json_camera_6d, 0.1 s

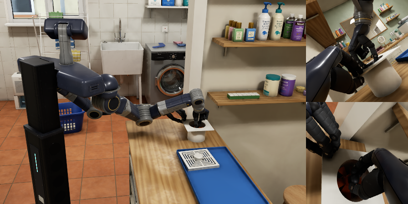R 249 127 1685, -2 93 37, 41 -33 85, 18, tips 14 26 124, 24 59 125, 6 59 125, -10 40 60, -21 40 54. L 172 104 1727, 77 64 -2, -56 69 47, 5, tips 16 -36 124, 21 -55 125, 5 -57 124, -12 -51 122, -28 -53 109. Base. Camera 815, 2 -93 -37
{"right": {"position": [0.249, 0.127, 1.685], "rotation": [-0.913, -0.169, 0.371, 0.407, -0.330, 0.852], "gripper": 0.018, "thumb": [0.014, 0.026, 0.124], "index": [0.024, 0.059, 0.125], "middle": [0.006, 0.059, 0.125], "ring": [-0.010, 0.040, 0.060], "little": [-0.021, 0.040, 0.054]}, "left": {"position": [0.172, 0.104, 1.727], "rotation": [-0.314, 0.346, -0.884, -0.557, 0.687, 0.466], "gripper": 0.005, "thumb": [0.016, -0.036, 0.124], "index": [0.021, -0.055, 0.125], "middle": [0.005, -0.057, 0.124], "ring": [-0.012, -0.051, 0.122], "little": [-0.028, -0.053, 0.109]}, "base": [0.000, 0.000, 0.000]}

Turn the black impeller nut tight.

{"right": {"position": [0.249, 0.128, 1.685], "rotation": [-0.682, -0.276, 0.677, 0.731, -0.236, 0.640], "gripper": 0.003, "thumb": [0.017, 0.045, 0.119], "index": [0.022, 0.050, 0.123], "middle": [0.006, 0.051, 0.122], "ring": [-0.010, 0.041, 0.057], "little": [-0.021, 0.041, 0.053]}, "left": {"position": [0.173, 0.106, 1.728], "rotation": [-0.314, 0.343, -0.885, -0.564, 0.683, 0.464], "gripper": 0.000, "thumb": [0.016, -0.052, 0.118], "index": [0.021, -0.050, 0.123], "middle": [0.005, -0.046, 0.119], "ring": [-0.012, -0.051, 0.122], "little": [-0.028, -0.053, 0.109]}, "base": [0.000, 0.000, 0.000]}
